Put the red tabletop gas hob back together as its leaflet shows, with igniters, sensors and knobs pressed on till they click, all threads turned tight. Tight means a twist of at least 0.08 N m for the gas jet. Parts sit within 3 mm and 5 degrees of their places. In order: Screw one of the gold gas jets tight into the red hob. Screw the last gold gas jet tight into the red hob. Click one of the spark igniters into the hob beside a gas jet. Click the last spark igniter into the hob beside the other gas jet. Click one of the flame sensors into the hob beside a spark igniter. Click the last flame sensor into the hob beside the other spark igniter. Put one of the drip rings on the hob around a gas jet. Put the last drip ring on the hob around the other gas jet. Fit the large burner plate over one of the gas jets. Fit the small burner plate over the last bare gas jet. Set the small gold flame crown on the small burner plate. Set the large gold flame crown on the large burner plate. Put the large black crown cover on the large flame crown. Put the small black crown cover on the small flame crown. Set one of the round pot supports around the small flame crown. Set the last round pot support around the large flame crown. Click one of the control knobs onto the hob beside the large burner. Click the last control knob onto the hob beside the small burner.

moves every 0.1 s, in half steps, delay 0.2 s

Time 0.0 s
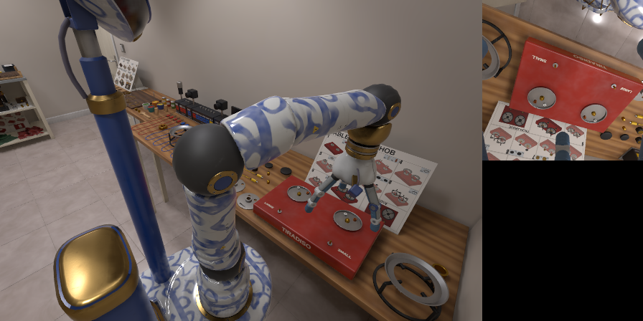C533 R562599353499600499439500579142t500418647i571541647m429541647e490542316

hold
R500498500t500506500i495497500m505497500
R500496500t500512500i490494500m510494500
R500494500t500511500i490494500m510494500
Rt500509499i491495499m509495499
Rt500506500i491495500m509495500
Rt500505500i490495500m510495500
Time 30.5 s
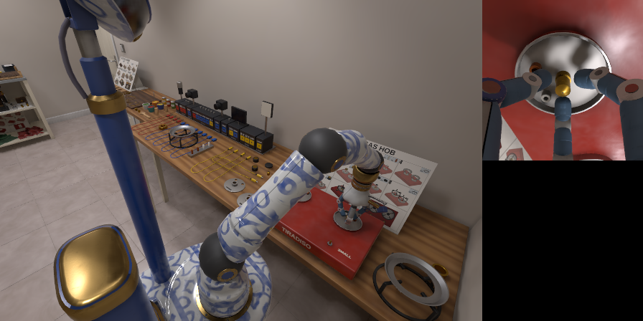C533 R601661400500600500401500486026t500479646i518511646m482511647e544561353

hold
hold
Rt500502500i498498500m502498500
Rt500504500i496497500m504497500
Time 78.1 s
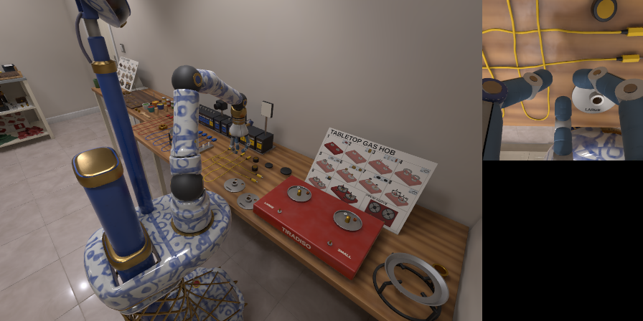C533 R497650502500600499536499407024t500480647i517510646m483511646e458549441

R411498589502430500500
R410500591500430502500
R412504591500430502500
R411508589502430500500
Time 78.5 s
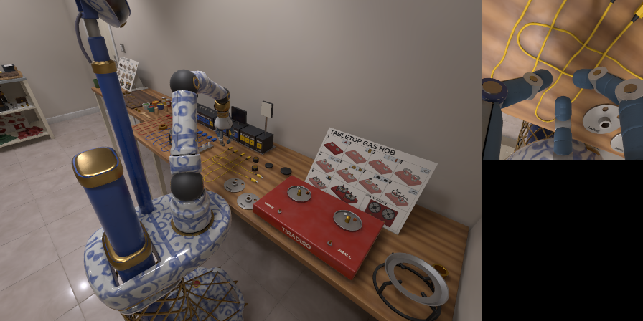C533 R477650521501600499577499436024t500480647i517510646m483511646e454554449

R413516587502430500500
R417522584502430502500
R430534574502432502500
R443542558502436502500
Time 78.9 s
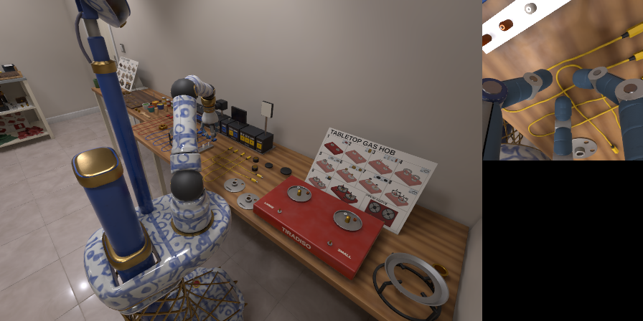C533 R461651537501600499597499476024t500480647i517510646m483511646e450564461

R465544537502448500500
R485540520502466500500
R495526509502484502500
R499514504
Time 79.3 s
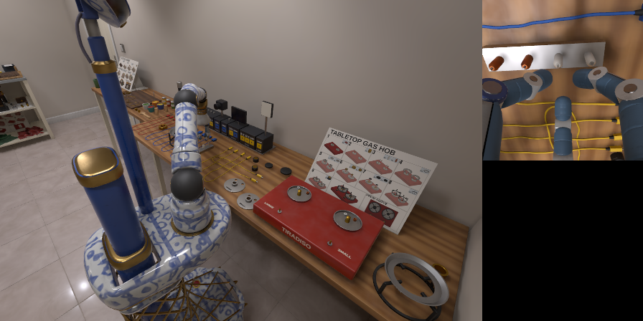C533 R448661550501600499597500525024t500480647i517510646m483511646e448577471

hold
hold
hold
hold
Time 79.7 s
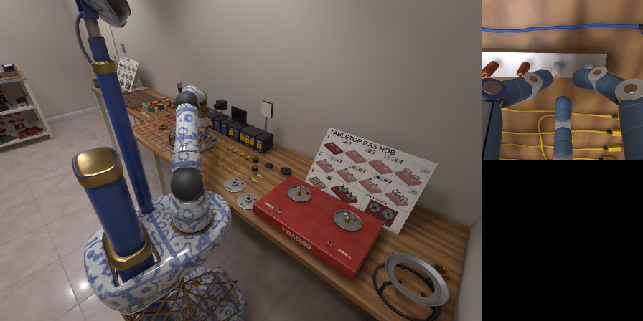C533 R447663551500600500596500529024t500480647i517510646m483511646e448579472

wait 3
R497506492
R494514485
R494522487
R499528496e490508503
R500532500
